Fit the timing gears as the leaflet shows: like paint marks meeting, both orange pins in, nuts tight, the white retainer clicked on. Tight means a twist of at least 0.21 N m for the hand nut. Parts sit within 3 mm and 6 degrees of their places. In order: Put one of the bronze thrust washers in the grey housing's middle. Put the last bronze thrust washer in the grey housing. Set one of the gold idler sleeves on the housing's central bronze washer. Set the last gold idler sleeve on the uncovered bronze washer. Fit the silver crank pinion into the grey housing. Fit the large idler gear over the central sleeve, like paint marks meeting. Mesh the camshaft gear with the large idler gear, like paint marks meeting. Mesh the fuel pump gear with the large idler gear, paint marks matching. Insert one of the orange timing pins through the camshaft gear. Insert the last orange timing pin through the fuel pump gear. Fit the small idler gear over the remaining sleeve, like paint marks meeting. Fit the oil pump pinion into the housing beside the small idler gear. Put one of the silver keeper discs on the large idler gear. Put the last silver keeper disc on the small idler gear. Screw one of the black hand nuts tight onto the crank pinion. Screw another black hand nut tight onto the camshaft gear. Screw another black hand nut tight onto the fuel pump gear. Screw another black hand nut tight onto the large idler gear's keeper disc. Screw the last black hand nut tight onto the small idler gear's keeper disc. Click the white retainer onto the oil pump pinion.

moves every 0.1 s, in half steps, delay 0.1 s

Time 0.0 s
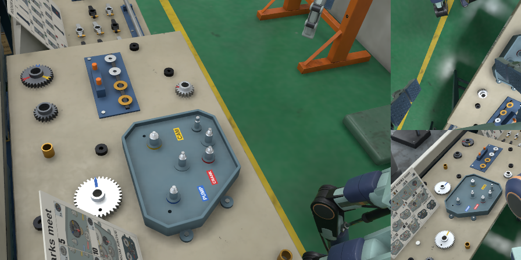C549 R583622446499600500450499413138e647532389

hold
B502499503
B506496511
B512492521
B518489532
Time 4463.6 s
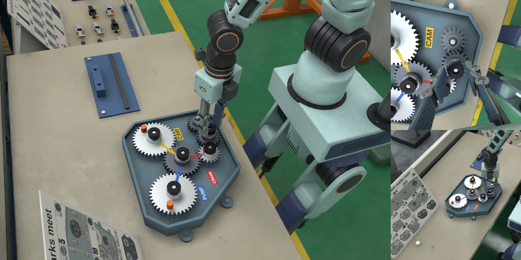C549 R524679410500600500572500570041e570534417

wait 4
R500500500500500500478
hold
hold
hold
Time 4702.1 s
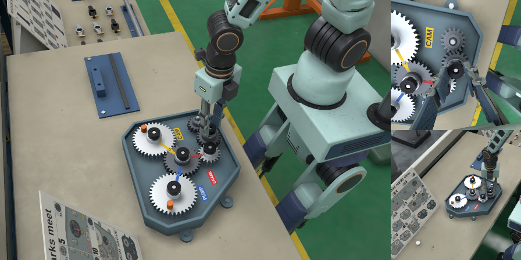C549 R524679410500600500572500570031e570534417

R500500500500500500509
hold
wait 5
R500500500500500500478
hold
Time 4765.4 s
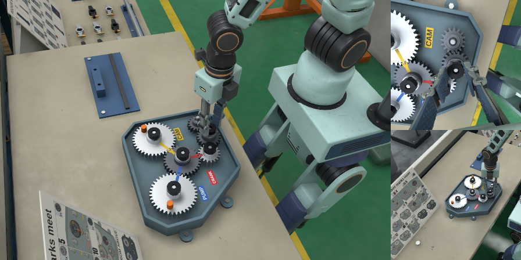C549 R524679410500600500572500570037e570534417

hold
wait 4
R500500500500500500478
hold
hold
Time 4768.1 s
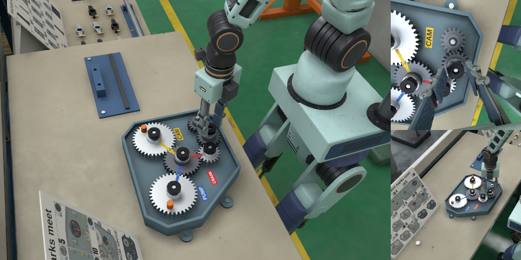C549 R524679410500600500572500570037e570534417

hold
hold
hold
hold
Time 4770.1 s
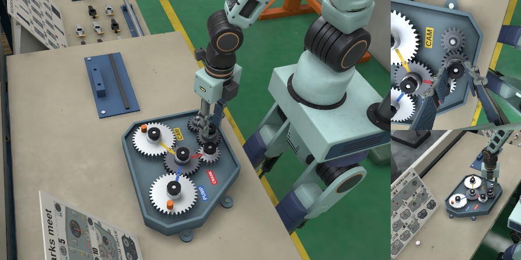C549 R524679410500600500572500570032e570534417

hold
hold
hold
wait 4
R500500500500500500515
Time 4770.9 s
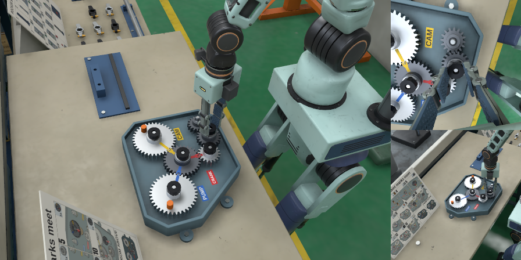C549 R524679410500600500572500570031e570534417

R500500500500500500509
hold
hold
hold
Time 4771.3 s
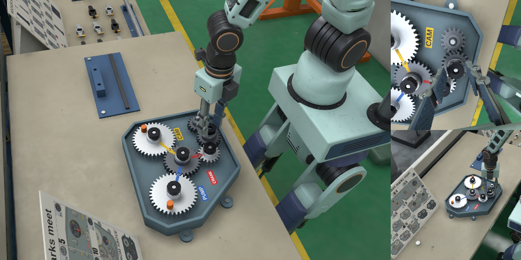C549 R524679410500600500572500570041e570534417

hold
hold
hold
R500500500500500500478
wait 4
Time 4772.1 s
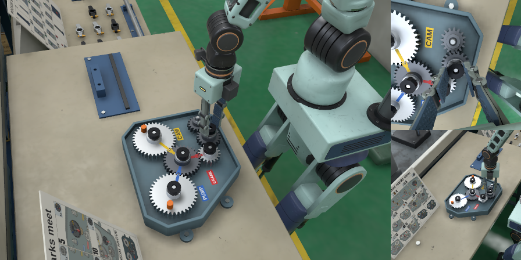C549 R524679410500600500572500570032e570534417

hold
hold
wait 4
R500500500500500500514
R500500500500500500509
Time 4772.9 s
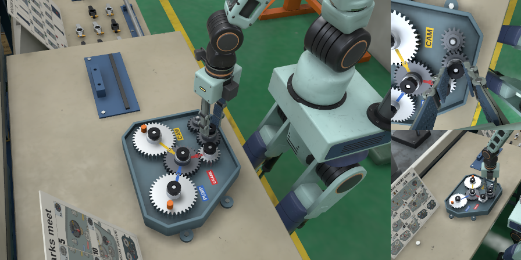C549 R524679410500600500572500570031e570534417

hold
hold
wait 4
R500500500500500500478
hold
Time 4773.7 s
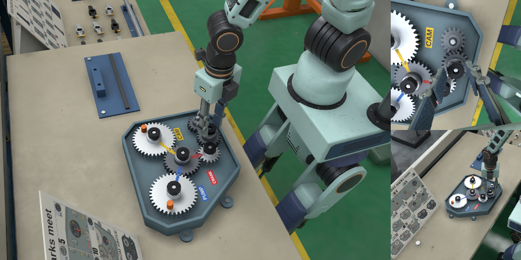C549 R524679410500600500572500570041e570534417

hold
hold
hold
hold
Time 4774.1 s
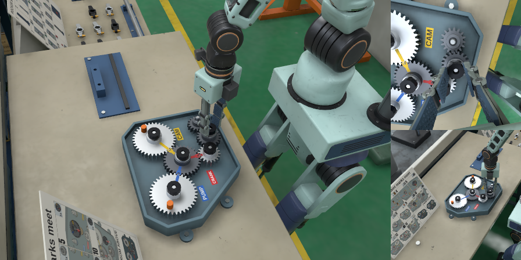C549 R524679410500600500572500570032e570534417

hold
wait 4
R500500500500500500515
R500500500500500500509
hold
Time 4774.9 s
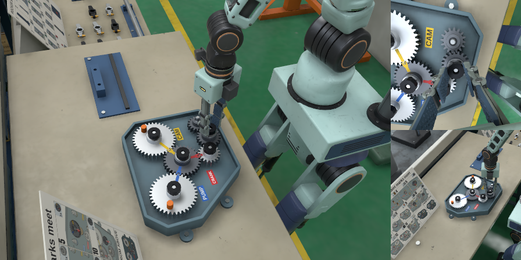C549 R524679410500600500572500570034e570534417

hold
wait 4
R500500500500500500478
hold
hold
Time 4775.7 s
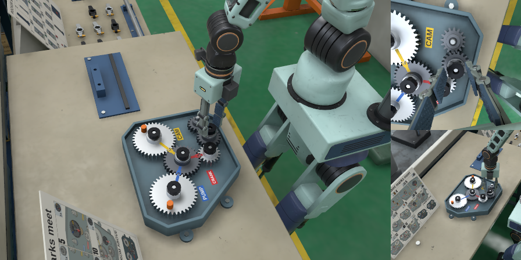C549 R524679410500600500572500570039e570534417

hold
hold
hold
hold
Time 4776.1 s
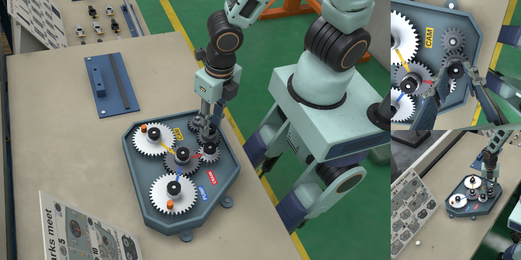C549 R524679410500600500572500570031e570534417

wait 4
R500500500500500500515
R500500500500500500509
hold
hold
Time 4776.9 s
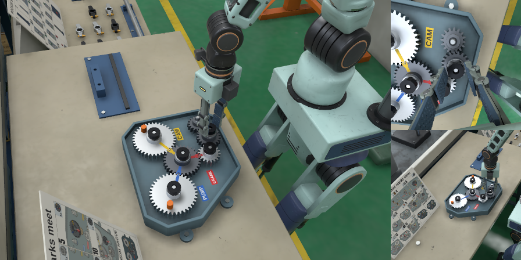C549 R524679410500600500572500570043e570534417

hold
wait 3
R500500500500500500478
hold
hold
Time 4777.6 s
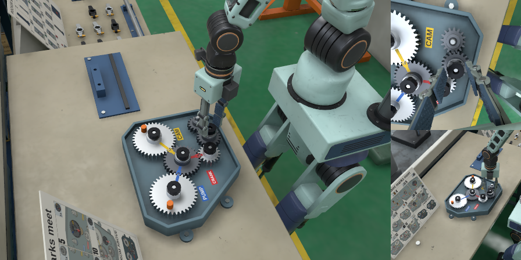C549 R524679410500600500572500570040e570534417

hold
hold
hold
hold
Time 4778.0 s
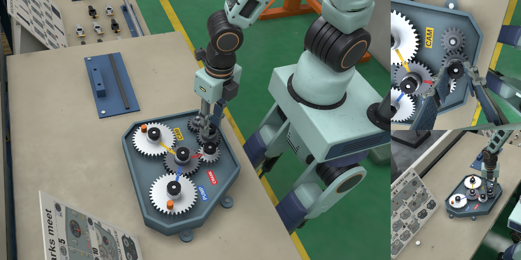C549 R524679410500600500572500570031e570534417

hold
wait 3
R500500500500500500515
R500500500500500500509
hold
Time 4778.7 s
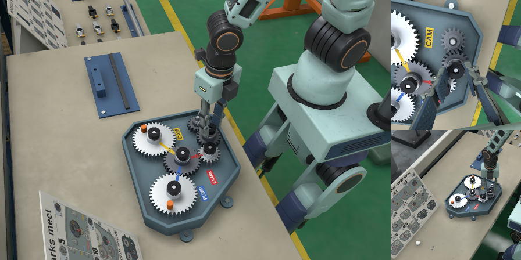C549 R524679410500600500572500570039e570534417

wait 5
R500500500500500500478
hold
hold
hold
